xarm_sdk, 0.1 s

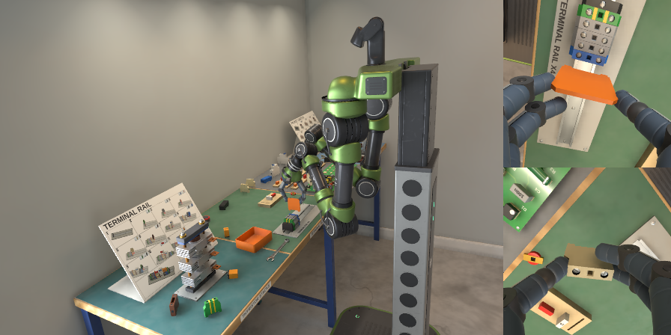R 414 -250 141, 0 0 -100, -76 65 0, 29, tips 0 -24 145, 12 16 144, -12 28 147. L 382 30 122, -1 0 -100, 99 16 -1, 47, tips 0 33 145, 12 -37 147, -12 -26 145. Base. Camera -293 1404 779, 51 -80 -31, -86 -51 -10
right.set_servo_cartesian([414.5, -249.6, 141.3, 179.9, -0.3, -130.3])
right.set_gripper_position(198)
right.move_thumb(0.0, -24.4, 145.4)
right.move_index(11.5, 15.9, 144.4)
right.move_middle(-11.5, 28.4, 146.9)
left.set_servo_cartesian([381.8, 29.6, 122.2, -179.6, -0.1, 99.1])
left.set_gripper_position(316)
left.move_thumb(0.0, 32.6, 145.1)
left.move_index(11.5, -36.7, 146.7)
left.move_middle(-11.5, -25.9, 144.9)
base.move(0.0, 0.0, 0.0)

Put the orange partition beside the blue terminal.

right.set_servo_cartesian([414.3, -249.5, 141.4, 179.9, -0.3, -130.3])
right.set_gripper_position(96)
right.move_thumb(0.0, -15.4, 142.6)
right.move_index(11.5, 15.8, 144.4)
right.move_middle(-11.5, 12.9, 143.0)
left.set_servo_cartesian([381.6, 30.1, 121.7, -179.6, -0.1, 99.1])
left.set_gripper_position(215)
left.move_thumb(0.0, 26.6, 145.1)
left.move_index(11.5, -26.7, 145.7)
left.move_middle(-11.5, -26.4, 145.3)
